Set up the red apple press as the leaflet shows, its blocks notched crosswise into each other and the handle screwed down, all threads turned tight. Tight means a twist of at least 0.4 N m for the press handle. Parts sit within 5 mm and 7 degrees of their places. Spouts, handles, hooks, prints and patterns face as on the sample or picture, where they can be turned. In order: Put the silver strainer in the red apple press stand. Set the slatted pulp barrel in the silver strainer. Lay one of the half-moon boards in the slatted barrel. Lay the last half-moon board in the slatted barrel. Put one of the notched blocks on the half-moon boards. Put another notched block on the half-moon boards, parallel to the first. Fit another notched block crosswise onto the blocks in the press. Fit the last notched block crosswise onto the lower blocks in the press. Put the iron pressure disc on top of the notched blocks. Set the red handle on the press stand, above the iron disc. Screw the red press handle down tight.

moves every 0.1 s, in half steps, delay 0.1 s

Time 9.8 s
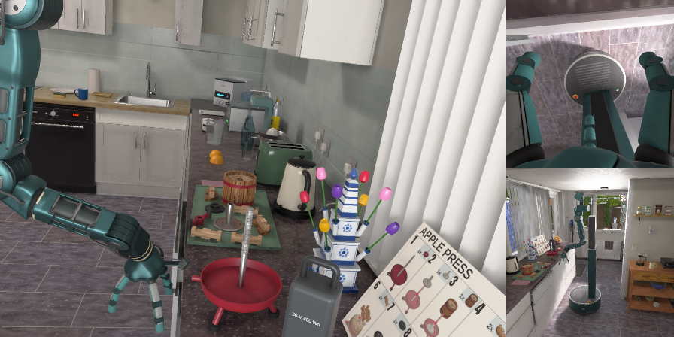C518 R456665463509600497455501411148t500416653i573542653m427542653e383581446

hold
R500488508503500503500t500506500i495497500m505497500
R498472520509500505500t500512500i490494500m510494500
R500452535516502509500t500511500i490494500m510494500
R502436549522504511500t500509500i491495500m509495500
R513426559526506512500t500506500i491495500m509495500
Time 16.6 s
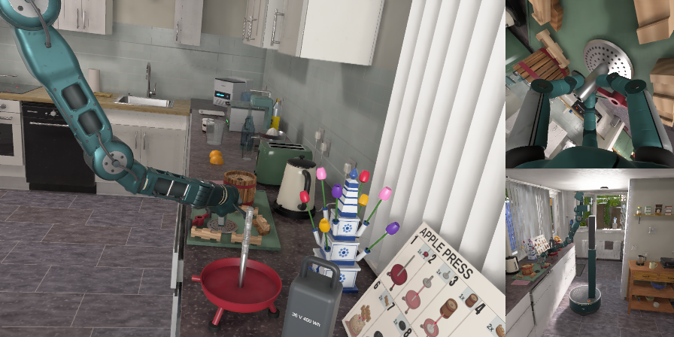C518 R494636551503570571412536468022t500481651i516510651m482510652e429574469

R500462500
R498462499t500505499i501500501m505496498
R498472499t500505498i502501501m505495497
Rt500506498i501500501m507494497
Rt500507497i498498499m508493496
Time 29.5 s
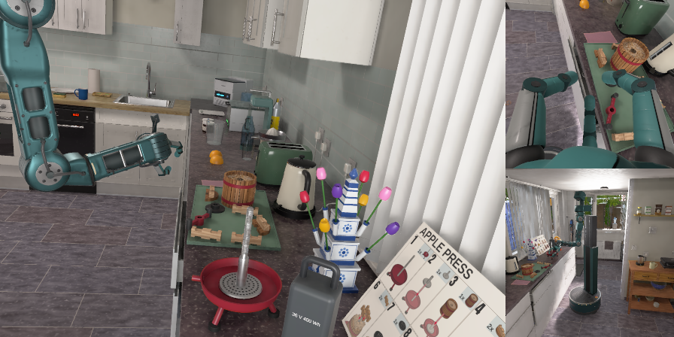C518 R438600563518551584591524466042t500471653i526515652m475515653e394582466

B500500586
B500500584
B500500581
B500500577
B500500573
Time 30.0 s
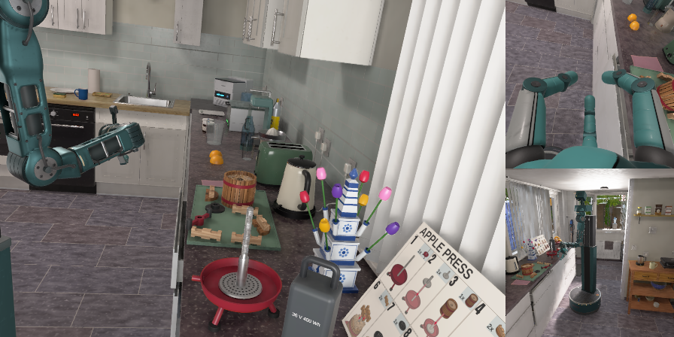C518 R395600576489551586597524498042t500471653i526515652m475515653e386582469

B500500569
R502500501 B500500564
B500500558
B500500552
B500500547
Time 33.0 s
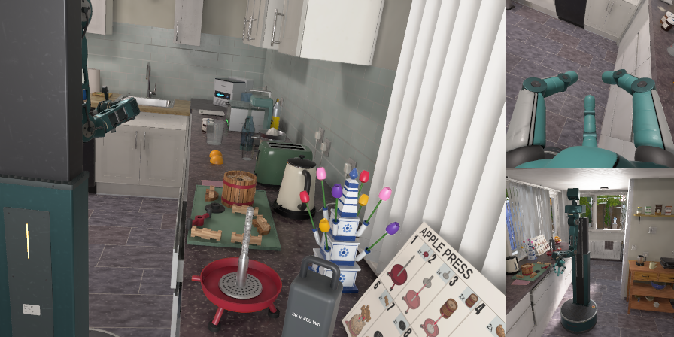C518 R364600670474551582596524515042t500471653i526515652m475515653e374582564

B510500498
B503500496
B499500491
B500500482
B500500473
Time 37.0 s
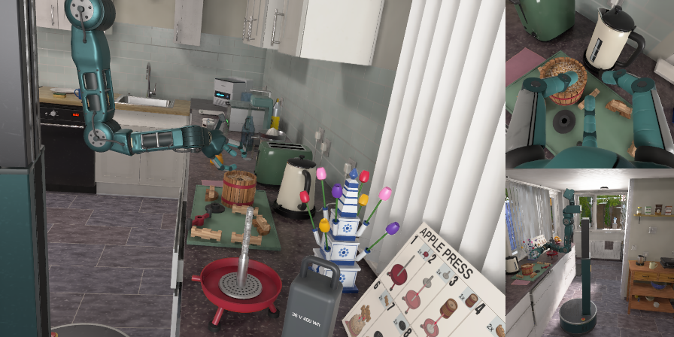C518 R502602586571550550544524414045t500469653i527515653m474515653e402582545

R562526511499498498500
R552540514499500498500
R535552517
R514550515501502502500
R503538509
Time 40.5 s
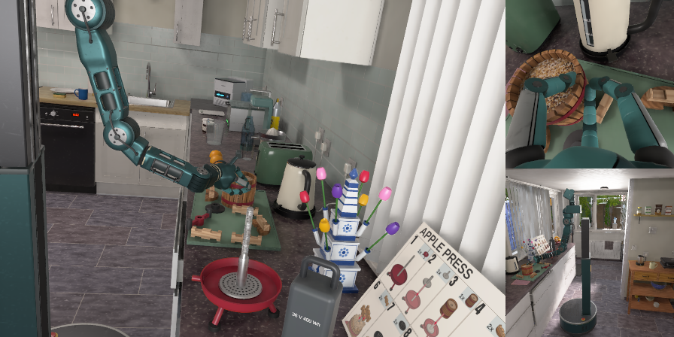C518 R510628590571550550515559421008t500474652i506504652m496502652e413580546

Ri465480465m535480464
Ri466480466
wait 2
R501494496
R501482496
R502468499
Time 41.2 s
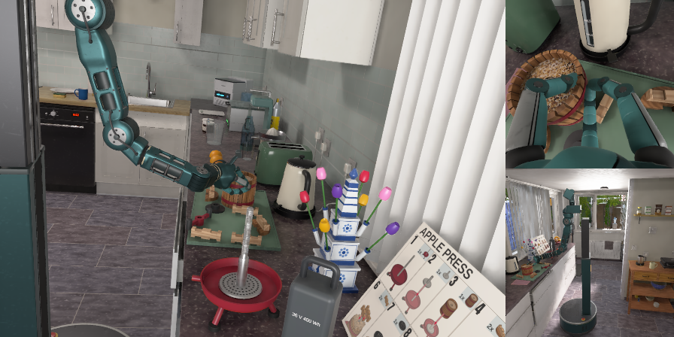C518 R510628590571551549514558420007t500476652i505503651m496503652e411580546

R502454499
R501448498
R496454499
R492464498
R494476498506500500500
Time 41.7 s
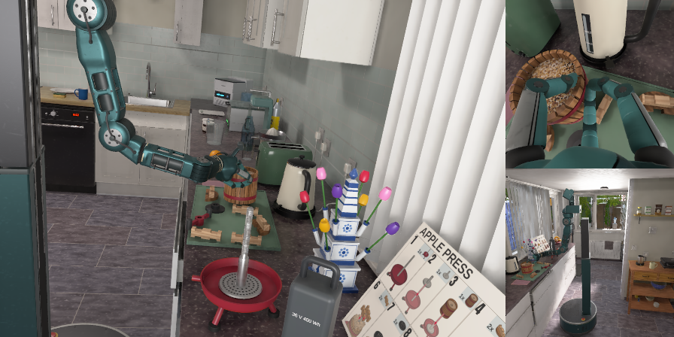C518 R510620590571551548514556419007t500475652i505503651m496502652e408581546

R499486498
hold
R499488496
R496472486507502504500
R496452472508506507500
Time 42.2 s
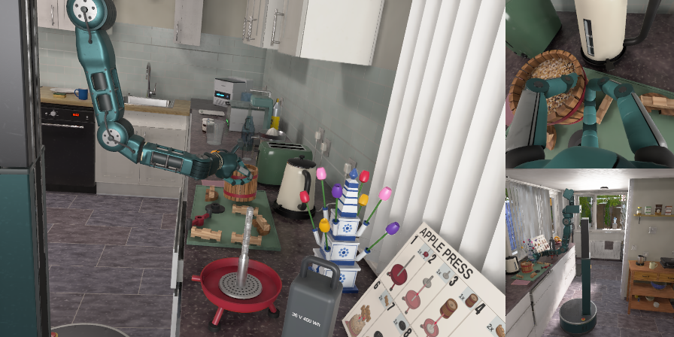C518 R510619590571551548514556419007t500475652i505503651m496502652e407581546

R497440447510512507500
R498438424509516505500
R500438404508520502500
R498442397506522500500
R499442395506522500500
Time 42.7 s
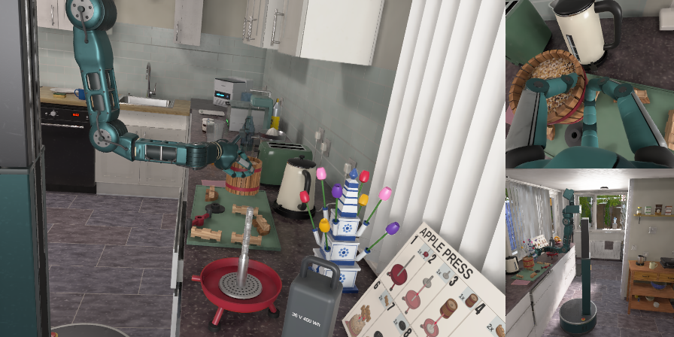C518 R511606572575553540502558419007t500475652i505503651m496502652e402582543

R497444394506520500500
R496444392506520500500
R496446392506520500500
R496446392506520500500
R494446391506520500500
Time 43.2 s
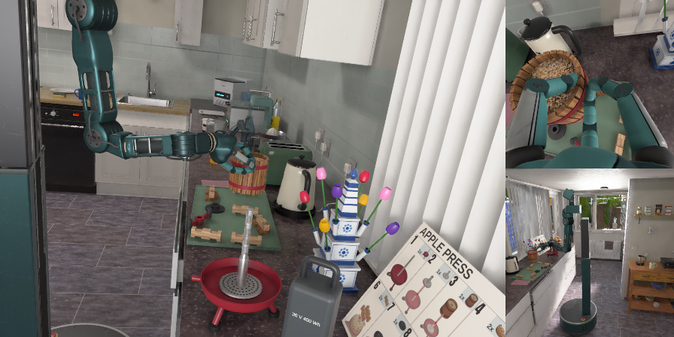C518 R511594544581553526487558420007t500475652i505503651m496502652e402582540

R492446391505522497500
R491446393505522497500
R489446394507520498500
R489444394507520498500
R487446393507520498500
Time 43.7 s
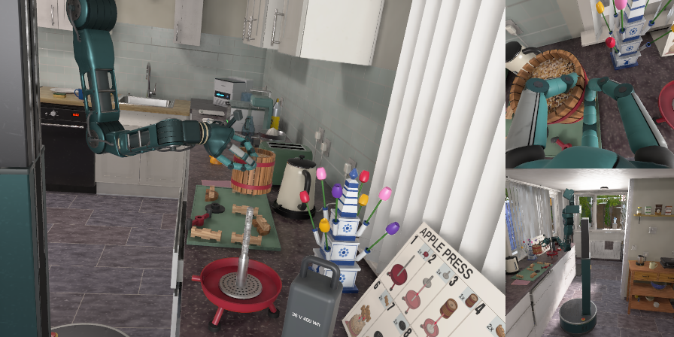C518 R510582516584553511473558423007t500475652i505503651m496502652e406580533

R487448393504520499500
R487448393504520499500
R484448395505522497500
R482446396507522498500
R480448395507522498500
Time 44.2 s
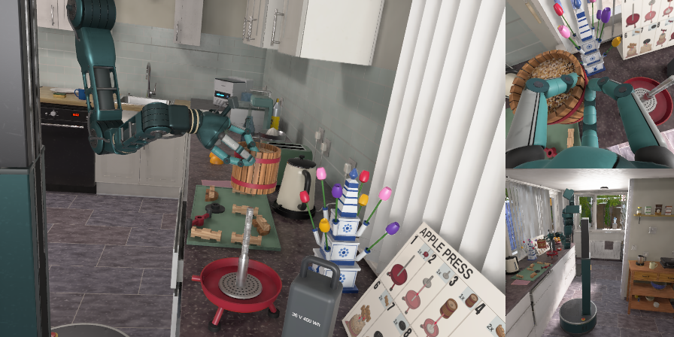C518 R507570488584553495460558429007t500475652i505503651m496502652e411577521

R480448395505522497500
R480452395505522497500
R478456395506524495500
R475464396506524495500
R476476401504526495500
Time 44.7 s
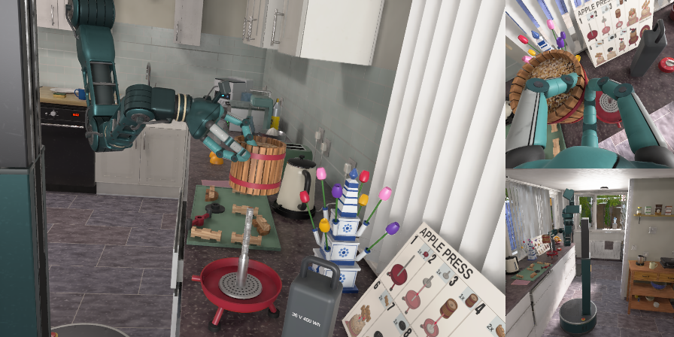C518 R503560459582554479446558439007t500475652i505503651m496502652e414571508

R477488411503526497500
R480506435505524497500
R485518460505518497500
R490512484504510495500
R494500500504504495500
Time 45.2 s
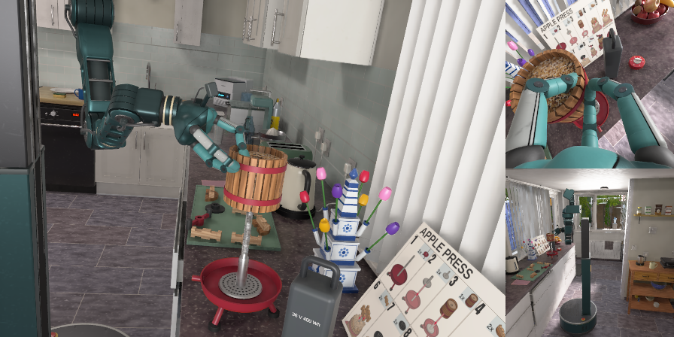C518 R499563440576554463435557450007t500475652i505503651m496502652e414569505

hold
hold
R494490505504500493500
hold
R493492504507500492500
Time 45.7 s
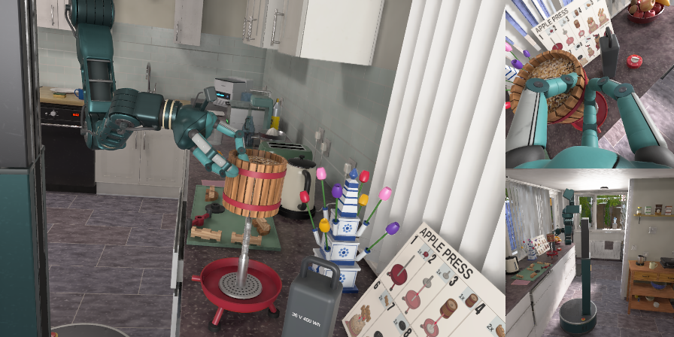C518 R499563440576553463435558451007t500475652i505503651m496502652e413569505

R490496505510500488500
R490500505510500486500
R492502506
R494504505507500492500
R494506505
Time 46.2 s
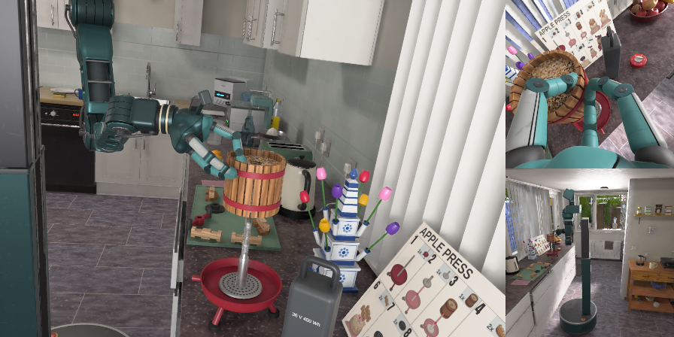C518 R499565440578551464438563453007t500475652i505503651m496502652e412570506

R494510505
R494516505
R496526505
R496540505
R495552503
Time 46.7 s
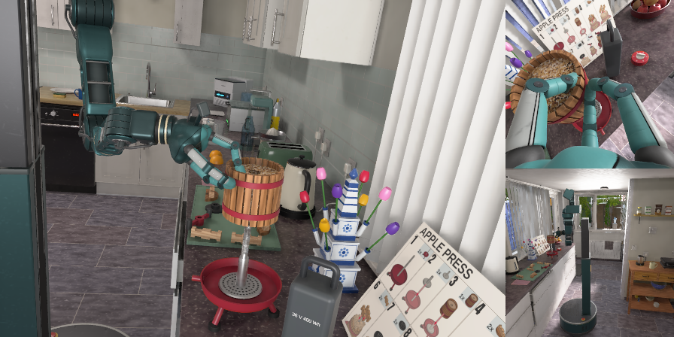C518 R499571440578551465438563453007t500475652i505503651m496502652e411572508

R495560503
R495560503
R494560505
R494552505
R494540505
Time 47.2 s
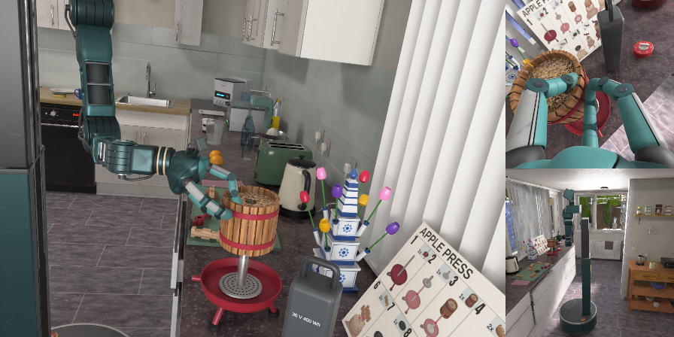C518 R499589440578551464438563453007t500475652i505503651m496502652e410573510

R494528505
R494520505
R496524505
R497534503
R497542503
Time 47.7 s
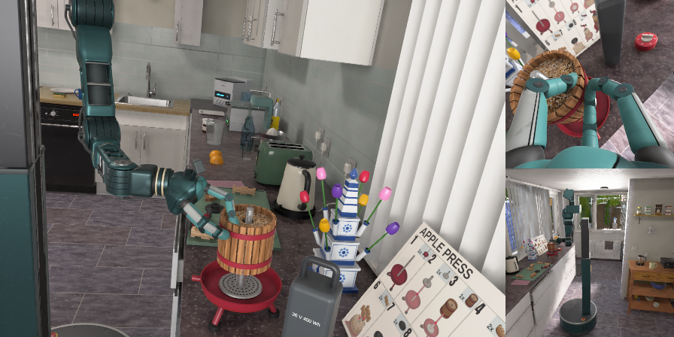C518 R499600440578551464438563453007t500475652i505503651m496502652e410573510

R495546503
R494540505
R494532505
R497518503506500495500
R500512500504500499500
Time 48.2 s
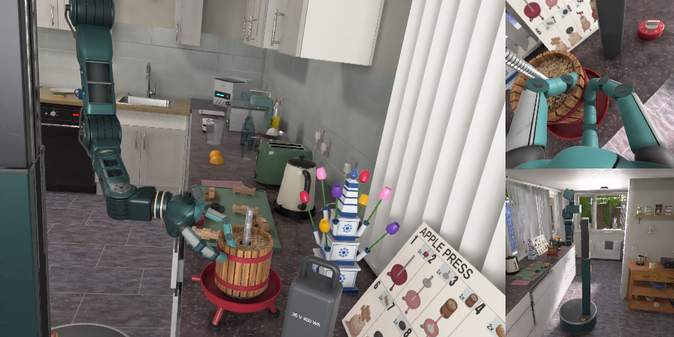C518 R499612440578551465438563453007t500475652i505503651m496502652e412571507

R500506500
R498498501503500497500
R494498505505500497500
hold
R495498503
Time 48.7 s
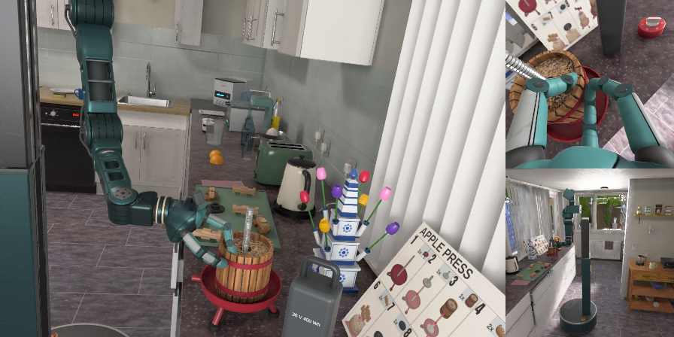C518 R499614440577552464437561452007t500475652i505503651m496502651e413570506

R498502501498498501500t500528485i470483472m531482470
R498500499493496504500t500515493i488493489m512493488
R499500498490494505500t500499499i512507500m487508499
R497500497491492503500t500493501i521512502m477513501
R497498497491492503500t500492501
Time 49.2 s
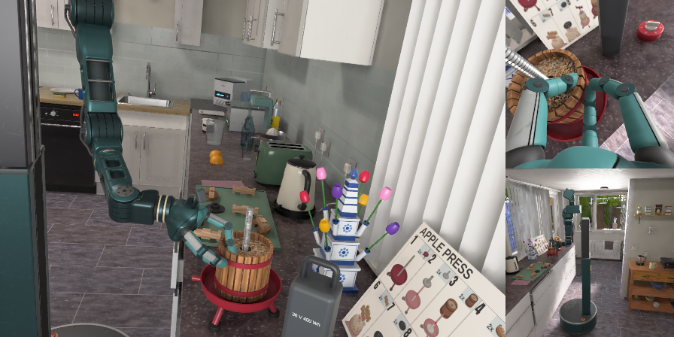C518 R499614440577552463436555446014t500475651i510506650m492505649e413569505

R499498498490492505500t500493501m482510503
R502498501489492507500t500498500m494504501
R502498501489490507500t500501500i502501500
R502496501488490505500m501500500
R501496498488492505500
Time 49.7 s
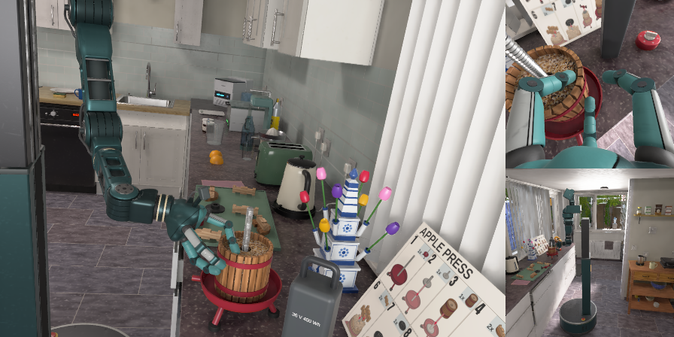C518 R499613439577553464439547436047t500468652i527515653m472516653e414568503

R501498498488492505500
R501498498488492507500
R502496499489492507500
R502496499489492507500
R502496499488492505500
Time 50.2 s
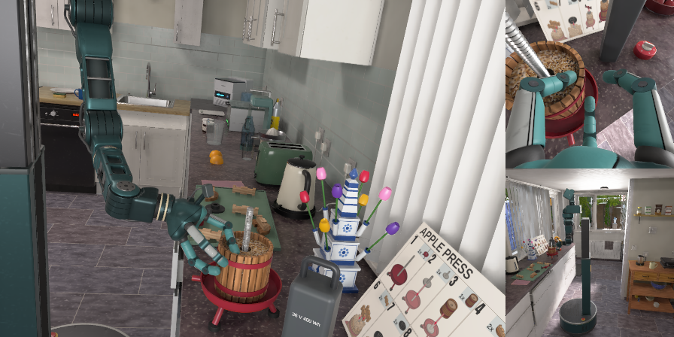C518 R500612439577553464442535427046t500469652i527515653m472516653e415566501

R501496498488492505500
R501496498491494503500
R500498500495496503500
hold
hold
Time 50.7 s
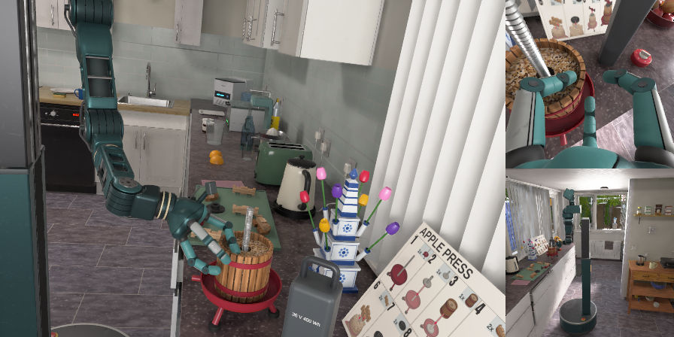C518 R500612439577552464444529422046t500469652i527515653m472516653e415566500

hold
R491480503
R480460511t500497500i503502500m498501500
R470448522504498501500t500492500i508504500m493504500
R468448536508496500500t500487500i512507500m489507500
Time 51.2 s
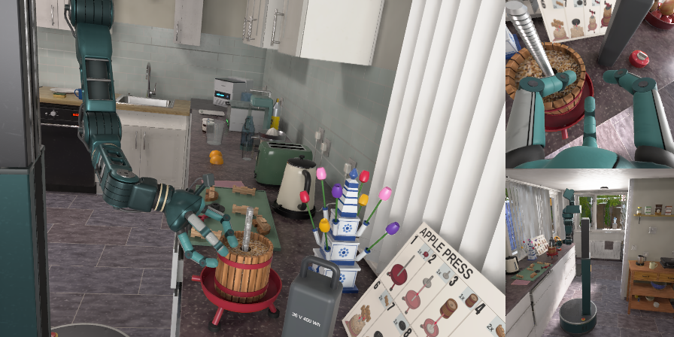C518 R495603442577554466445530422056t500463652i531518653m469518653e412570505

R478464564516494501500t500484500i514508500m486508500
R493486590522494503500t500483500i515509500m484509500
R512502604524496505500t500483500i515509500m485509500
R524508606521498506500
R530512606521498506500
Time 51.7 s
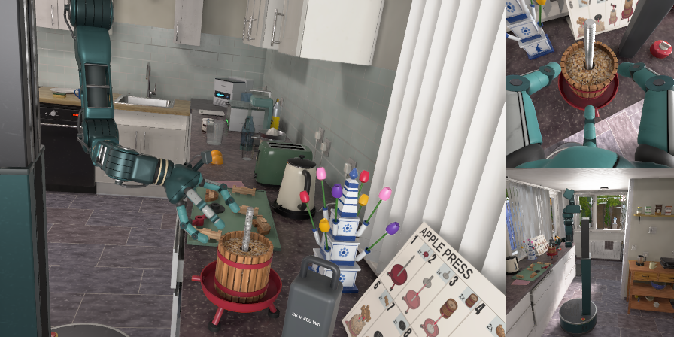C518 R496601463576561478446540426101t500440653i551529653m449529653e407577519

R533516604522500505500
R536518601522500505500
R538520600521498506500
R542522596521498506500
R542526596524498505500
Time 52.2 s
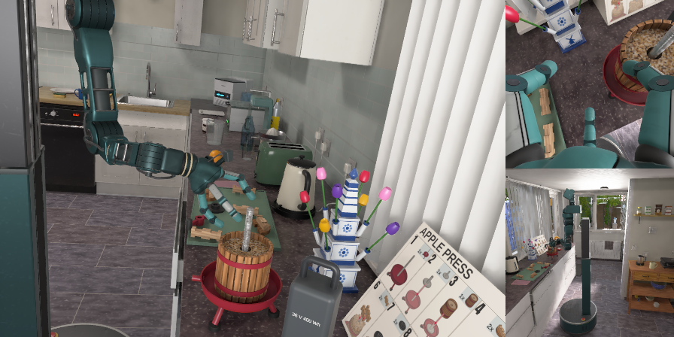C518 R505606490572569491444550435105t500439652i553530653m448530653e406580530

R541526598524498505500
R539526598523498507500
R539526598521498506500
R539526598521500506500
R538524600519502506500
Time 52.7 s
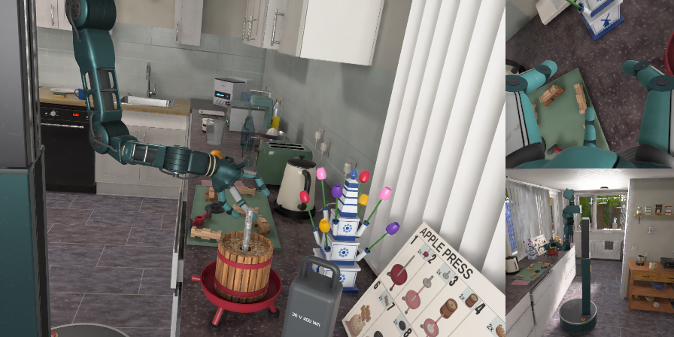C518 R515614516568573506441559445105t500439652i553530653m448530653e408580535

R538526600519504506500
R538526600519504506500
R537526597519504508500
R537526597519506508500
R535530599519508508500
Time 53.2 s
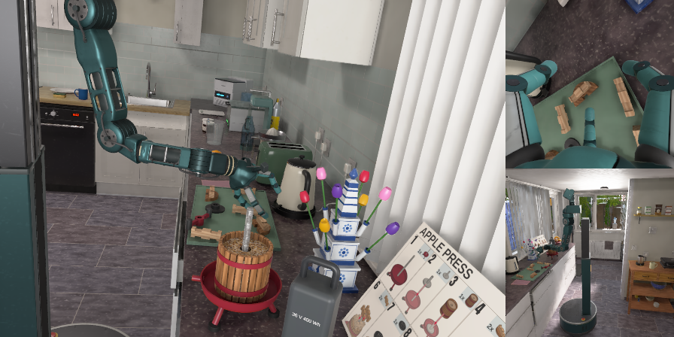C518 R525621542563576515434563458105t500439652i553530653m447530653e413580540

R531530591518510510500
R526530579516512509500
R517526553514512509500
R508522530510510507500
R503510509505506504500
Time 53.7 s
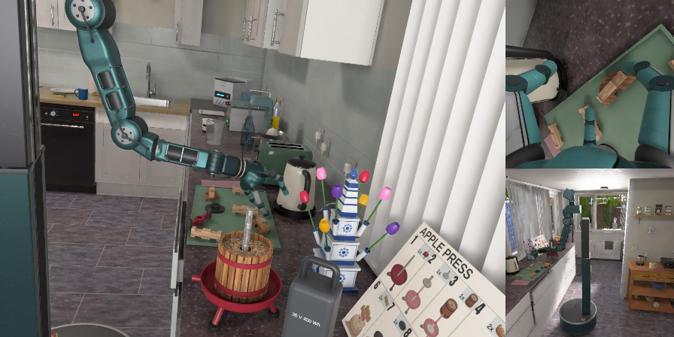C518 R531628560559579519426562474105t500439652i553530653m447530653e420578545

R501504502
hold
R500500500500500500500
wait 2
R501518498
R499534498
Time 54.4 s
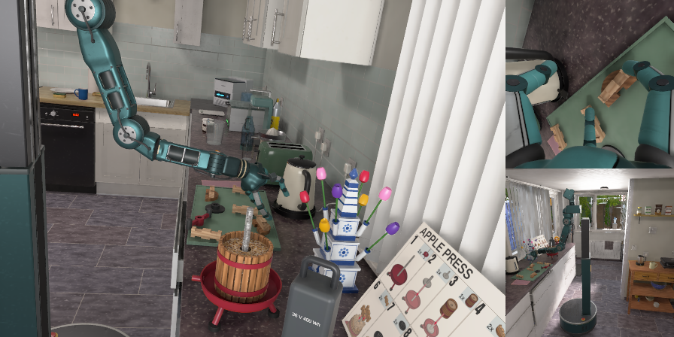C518 R531629560558579519425562475105t500439652i553530653m447530653e421577545

R499542498
R501538498
R501534498
R500526500
R500514500
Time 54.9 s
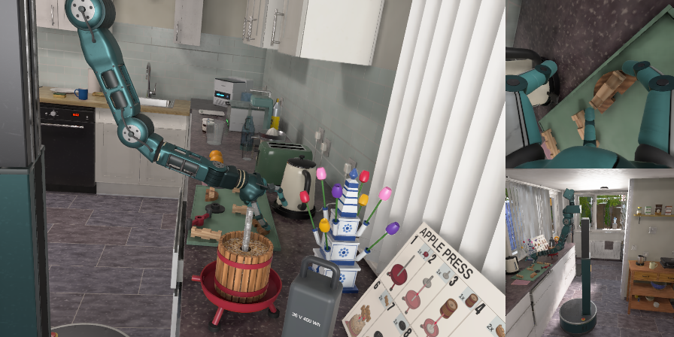C518 R531639560558579519425562475105t500439652i553530653m447530653e425576545

hold
hold
Rt500505500i498499500m502499500
Rt500508500i494496500m507496500
Rt500506500i490494500m510494500
Rt500506500m504498500
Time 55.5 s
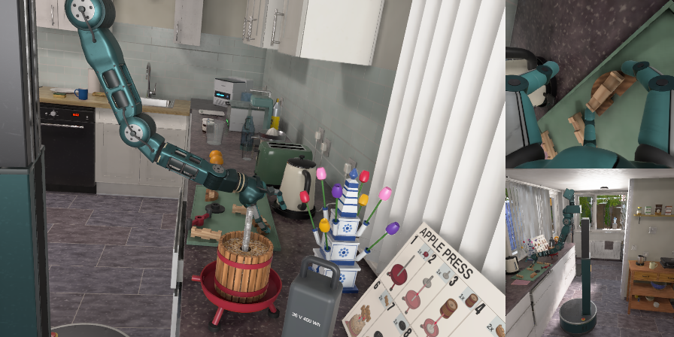C518 R531640560558579519425562475095t500445652i549528653m451528653e425576545

Rt500505500i496498500m504498500
Rt500498500i496498499m505497499
Rt500508499i482490496m519489496
Rt500519497i469482491m532482491
Rt500523496i466480489m535480489
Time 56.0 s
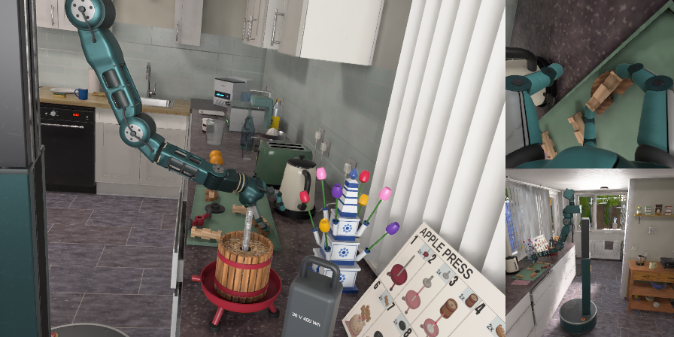C518 R531640560558579519425562475083t500452652i544525652m456525652e425576545

Rt500494501i499499501m501499501
hold
hold
Ri497498500
Ri496498499
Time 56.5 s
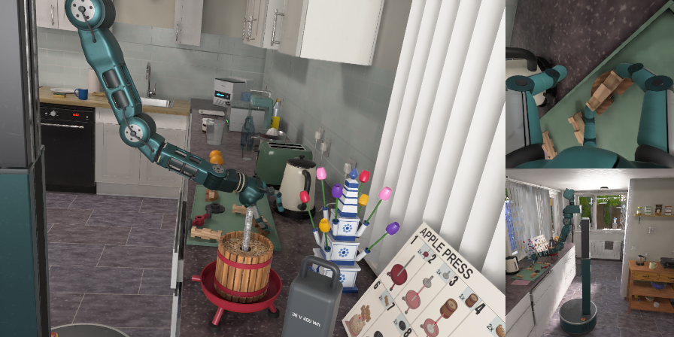C518 R531640560558579519425562475085t500451652i545526653m455526653e425576545

Rm504498499
Ri496497499
Rm505497499
Ri495497500
Rm506497500
R500498500i494497500
R500486500m506496500
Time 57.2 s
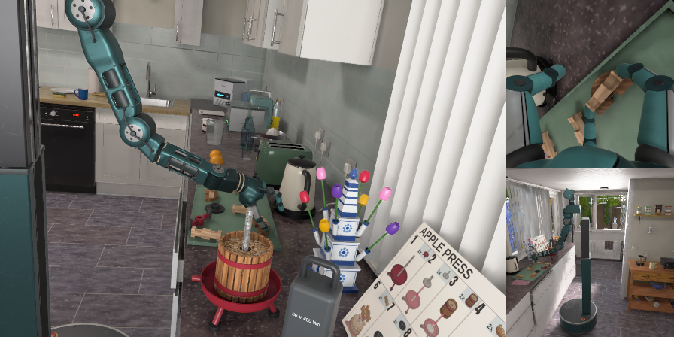C518 R531640560558579519425562475085t500451653i545526653m455526652e425576545

R500474500i493496499
R500466500m507496499
R500464500i493496499
R500476500i493496499m508496499
R500490500i492495499
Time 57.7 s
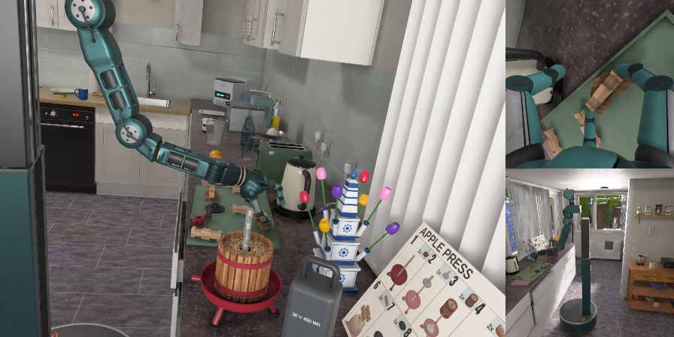C518 R531633560558579519425562475084t500451653i545526652m456526652e421577545

Rm508495499
hold
R500496500i491495499m509495499
R500480492500496500500
R500460479500494500500
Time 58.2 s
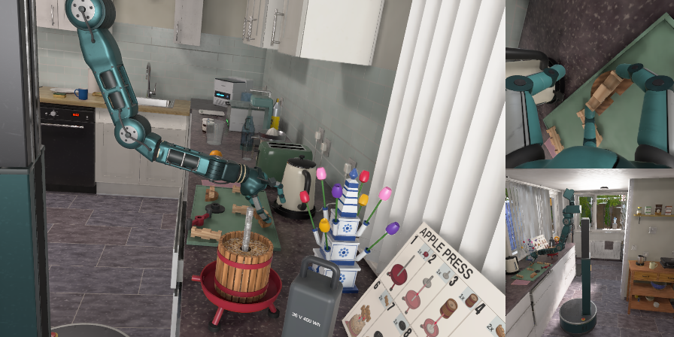C518 R531631559558579520426562474084t500451653i544526652m456526652e421577545

R501446456i490494499m510494499
R501438435499500502500
R501434423499502502500
R499430416499506502500i489494499
R497430413500508500500m511494499
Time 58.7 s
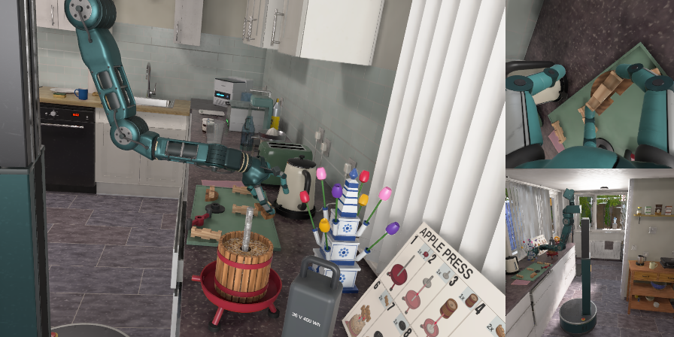C518 R531617545558579520425561473084t500451653i544526652m456526652e420577540

R497430413500508500500
R497430413500508500500
R498430411500510500500i488493499m512493499
R497434409500512500500
R497438409500512500500
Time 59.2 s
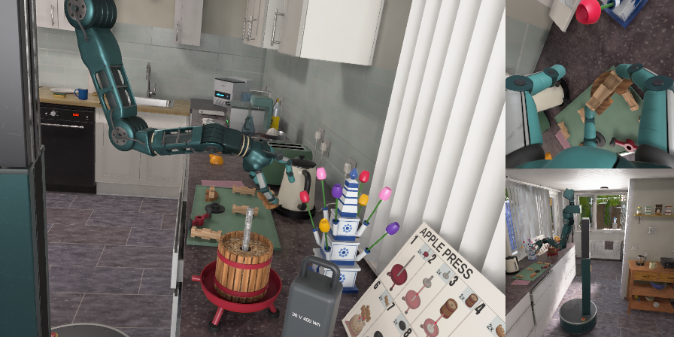C518 R530597520559579515423561481084t500451653i544525653m456526653e423575532

R495440406498510501500
R496442405498510501500
R496446403500510500500i487493498m513493498
R497450401500512500500
R495450400500512500500m513492498
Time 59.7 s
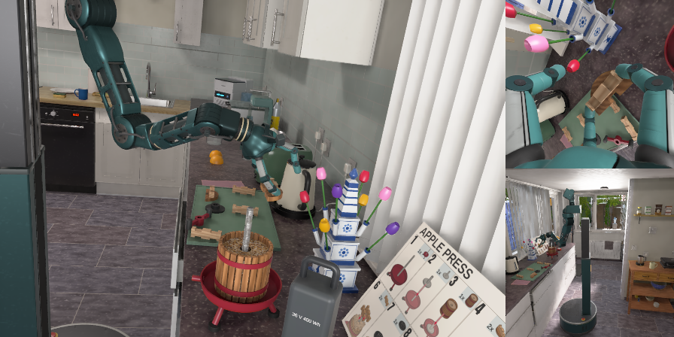C518 R529584497560579510422561487084t500451653i544525653m456525653e429570521

R493452400500510500500i487492498
R489456398500510500500m514492498
R487460398500512500500i486492498
R484468397498514499500
R479480397498516499500
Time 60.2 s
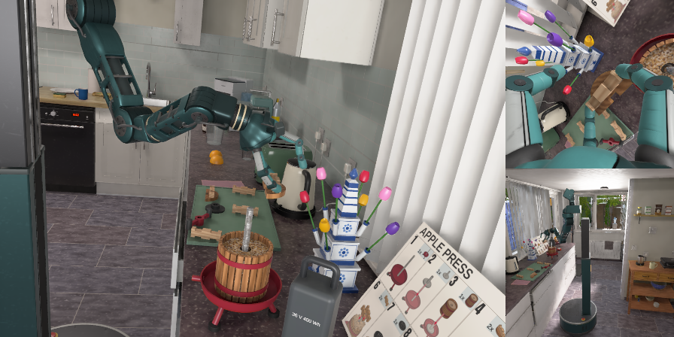C518 R527572470561579504421561495084t500451653i544525653m456525653e432561507

R478504409499516502500m515492498
R479528426499514502500i485492498
R485552460500508500500
R491564487m515491497
R493572502i485491497
